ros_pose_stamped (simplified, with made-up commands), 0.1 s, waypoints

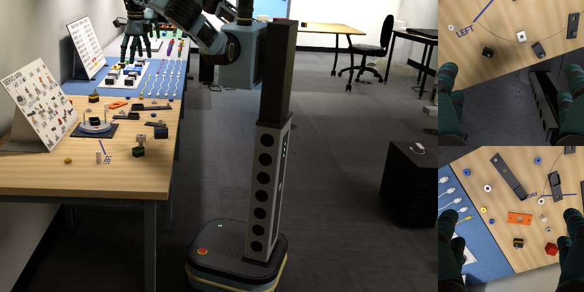R 553 -135 349, 0 0 -100, 0 100 0, 112, tips 19 -66 131, 19 66 131, -19 66 131, -19 -66 131. L 367 303 347, 0 0 -100, 0 -100 0, 112, tips 19 66 131, 19 -66 131, -19 -66 131, -19 66 131. Base. Camera -467 1760 674, 30 -88 -37, -94 -34 6
right_pose: {position: {x: 0.5532, y: -0.1354, z: 0.3493}, orientation: {x: 0.001, y: 1.000, z: 0.000, w: 0.000}}
right_gripper: {position: 0.1117}
right_thumb: {thumb_x: 0.0186, thumb_y: -0.0658, thumb_z: 0.1312}
right_index: {index_x: 0.0186, index_y: 0.0657, index_z: 0.1312}
right_middle: {middle_x: -0.0186, middle_y: 0.0657, middle_z: 0.1312}
right_ring: {ring_x: -0.0186, ring_y: -0.0657, ring_z: 0.1312}
left_pose: {position: {x: 0.3666, y: 0.3029, z: 0.3472}, orientation: {x: 1.000, y: 0.001, z: 0.000, w: 0.000}}
left_gripper: {position: 0.1117}
left_thumb: {thumb_x: 0.0186, thumb_y: 0.0661, thumb_z: 0.1310}
left_index: {index_x: 0.0186, index_y: -0.0661, index_z: 0.1310}
left_middle: {middle_x: -0.0186, middle_y: -0.0661, middle_z: 0.1310}
left_ring: {ring_x: -0.0186, ring_y: 0.0661, ring_z: 0.1310}
base: {forward: 0.0000, left: 0.0000, turn_left: 0.000}

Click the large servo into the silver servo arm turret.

right_pose: {position: {x: 0.5496, y: -0.1342, z: 0.3457}, orientation: {x: -0.025, y: 1.000, z: -0.001, w: -0.001}}
right_gripper: {position: 0.0980}
right_thumb: {thumb_x: 0.0186, thumb_y: -0.0538, thumb_z: 0.1312}
right_index: {index_x: 0.0186, index_y: 0.0537, index_z: 0.1312}
right_middle: {middle_x: -0.0186, middle_y: 0.0537, middle_z: 0.1312}
right_ring: {ring_x: -0.0186, ring_y: -0.0537, ring_z: 0.1312}
left_pose: {position: {x: 0.3651, y: 0.3063, z: 0.3416}, orientation: {x: 1.000, y: 0.001, z: 0.000, w: 0.000}}
left_gripper: {position: 0.0987}
left_thumb: {thumb_x: 0.0186, thumb_y: 0.0541, thumb_z: 0.1311}
left_index: {index_x: 0.0186, index_y: -0.0542, index_z: 0.1310}
left_middle: {middle_x: -0.0186, middle_y: -0.0541, middle_z: 0.1310}
left_ring: {ring_x: -0.0186, ring_y: 0.0541, ring_z: 0.1310}
